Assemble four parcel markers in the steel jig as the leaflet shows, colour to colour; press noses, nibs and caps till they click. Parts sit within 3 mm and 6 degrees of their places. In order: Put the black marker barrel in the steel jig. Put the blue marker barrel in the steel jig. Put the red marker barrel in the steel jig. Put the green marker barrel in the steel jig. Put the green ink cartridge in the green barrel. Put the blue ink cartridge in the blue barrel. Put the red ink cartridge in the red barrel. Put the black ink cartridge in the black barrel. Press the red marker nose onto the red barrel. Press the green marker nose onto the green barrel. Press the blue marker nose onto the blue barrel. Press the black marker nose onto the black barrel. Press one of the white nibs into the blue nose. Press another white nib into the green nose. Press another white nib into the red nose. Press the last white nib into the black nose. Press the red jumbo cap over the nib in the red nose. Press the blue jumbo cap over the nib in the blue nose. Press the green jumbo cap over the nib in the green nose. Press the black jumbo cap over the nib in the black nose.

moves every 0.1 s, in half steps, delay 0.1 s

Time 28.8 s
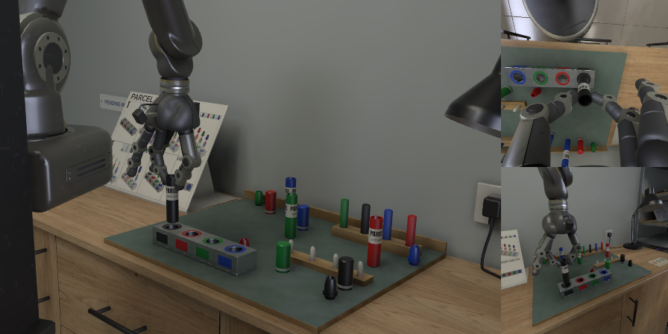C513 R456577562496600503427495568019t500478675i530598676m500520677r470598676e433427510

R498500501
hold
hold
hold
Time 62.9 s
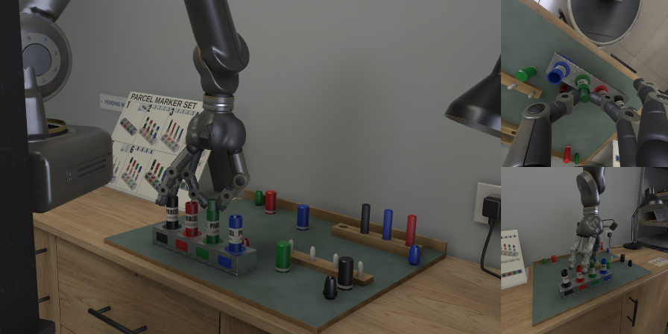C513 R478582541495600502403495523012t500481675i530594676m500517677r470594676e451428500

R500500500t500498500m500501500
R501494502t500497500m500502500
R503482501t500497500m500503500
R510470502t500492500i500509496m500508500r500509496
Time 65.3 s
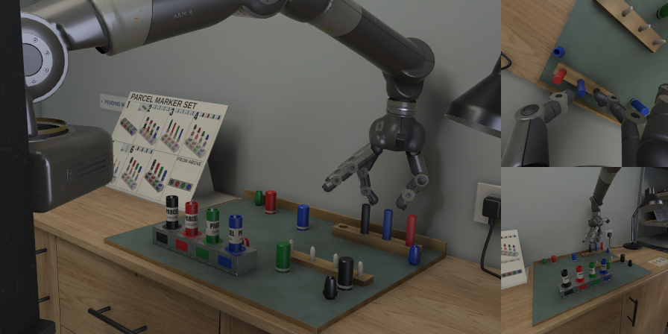C513 R570586561493600501403493523036t500470676i530624657m500529678r470624657e495483512

hold
hold
R500498500
hold
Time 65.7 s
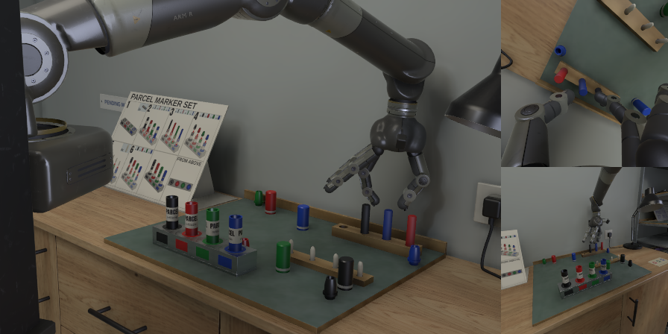C513 R570586561494600501403494523036t500470676i530624657m500529678r470624657e495484512

hold
hold
R500514500t500506500m500495500
R501530502
R501532502t500506500m500495500
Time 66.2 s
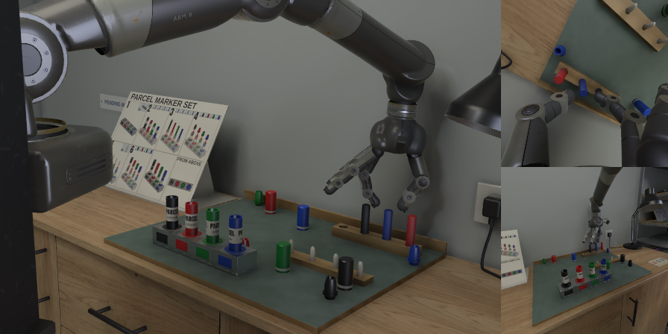C513 R571589561494600501403494523029t500473676i530624657m500525678r470624657e496486512

R499524503t500506500m500494500
R498510501t500506500m500495500
R500502500t500506500m500494500
Rt500506500m500494500
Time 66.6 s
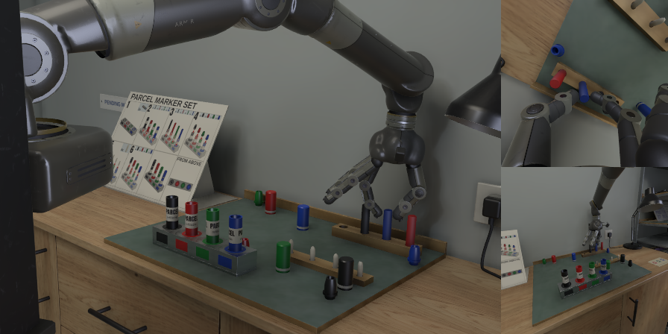C513 R570592562494600501403494523018t500478676i530624657m500520678r470624657e496488513

Rt500506500m500494500
Rt500504498i500499500m500493497r500499501
Rt500511495i500496503m500483492r500494505
Rt500517491i500493506m500473486r500493506
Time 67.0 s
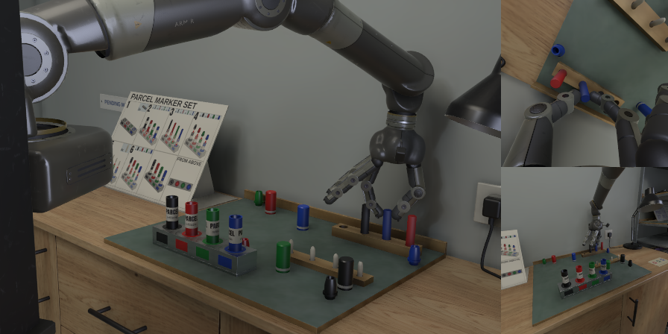C513 R571592562494600501403494523014t500481677i530623658m500518679r470624658e496488512

Rt500519491i500492506m500472486r500492506
R500496500t500519492i500492506m500471487r500492506
R500484500i500492506r500492506
R500466500i500492505r500492505
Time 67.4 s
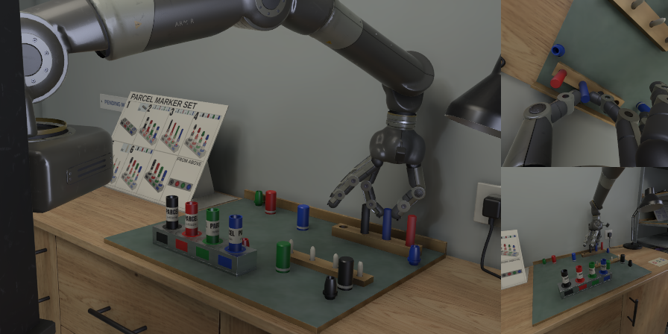C513 R571591562494600501403494523012t500482675i530614665m500517678r470613666e496487512

R497440499500502500500i500492505r500492505
R492424497500504500500i500492505r500492505
R476424492500508500500i500492505r500492505
R455436482500512500500i500492505r500492505e464410491
